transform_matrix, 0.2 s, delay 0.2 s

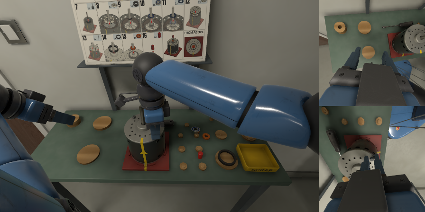R 425 156 940, 0 0 -100, -100 -9 0, 18. L 452 444 1010, 53 -22 -82, -39 -92 0, 66. Base. Camera 105 140 1314, 77 -1 -64, -5 -100 -5
right matrix: 0.090 -0.996 0.001 0.425 -0.996 -0.090 0.000 0.156 0.000 -0.001 -1.000 0.940; gripper: 0.018
left matrix: 0.756 -0.388 0.528 0.452 -0.318 -0.922 -0.222 0.444 0.572 -0.001 -0.820 1.010; gripper: 0.066
base: 0.000 0.000 0.000

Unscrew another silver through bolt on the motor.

right matrix: 0.094 -0.996 0.001 0.425 -0.996 -0.094 0.001 0.157 0.000 -0.001 -1.000 0.940; gripper: 0.000
left matrix: 0.756 -0.388 0.528 0.453 -0.318 -0.922 -0.222 0.444 0.572 -0.001 -0.820 1.010
